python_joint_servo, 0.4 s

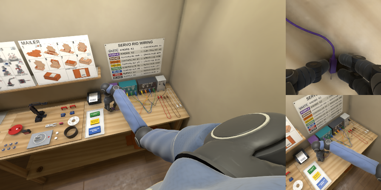R joints 31 1 3 66 -40 -97 -72, 902 -230 24, 3 -6 -100, -32 95 -6, 15, tips 0 -19 177, 15 19 178, -15 19 178. Torso joints 926. Base. Head -34 45. Camera 126 -50 944, 59 -39 -71, -55 -83 0
arm.servo_j([0.540, 0.016, 0.054, 1.152, -0.704, -1.685, -1.251])
arm.gripper.move(0.015)
arm.move_thumb(0.000, -0.019, 0.177)
arm.move_index(0.015, 0.019, 0.178)
arm.move_middle(-0.015, 0.019, 0.178)
torso.move(0.926)
base.move(0.000, 0.000, 0.000)
head.move(-0.586, 0.784)

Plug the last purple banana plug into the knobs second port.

arm.servo_j([0.543, 0.019, 0.049, 1.144, -0.703, -1.679, -1.250])
arm.gripper.move(0.011)
arm.move_thumb(0.000, -0.015, 0.177)
arm.move_index(0.015, 0.014, 0.178)
arm.move_middle(-0.015, 0.015, 0.178)
head.move(-0.584, 0.784)
